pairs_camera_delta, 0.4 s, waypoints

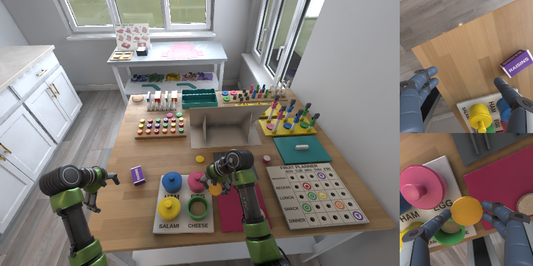R 66 237 796, 0 71 71, 97 16 -17, 54, tips 0 -36 145, 12 35 147, -12 35 147. L -368 245 734, 0 70 71, 39 -66 65, 103, tips 0 60 145, 12 -60 146, -12 -59 146. Base. Camera 1691, 0 -70 -71

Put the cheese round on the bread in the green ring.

R: position x=-68 y=+32 z=-46 rotation rx=-0.4 ry=-2.1 rz=-1.2 grip=-15 thumb thumb_x=+0 thumb_y=+4 thumb_z=+0 index index_x=+0 index_y=-4 index_z=-1 middle middle_x=+0 middle_y=-4 middle_z=-1 | L: position x=+0 y=+0 z=+0 grip=-1 thumb thumb_x=+0 thumb_y=+0 thumb_z=+0 index index_x=+0 index_y=+0 index_z=+0 middle middle_x=+0 middle_y=+0 middle_z=+0 | base forward=+0 left=-1 turn_left=+0.0
